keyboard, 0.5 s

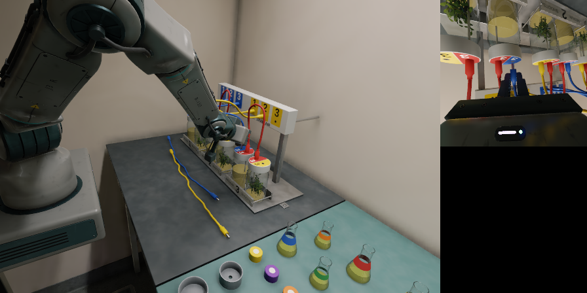R 88 313 722, 47 51 72, -84 0 55, 12. Base. Camera 495, 3 43 90, 100 -6 0

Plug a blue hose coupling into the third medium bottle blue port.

> d1 f19 k1 j1 x12
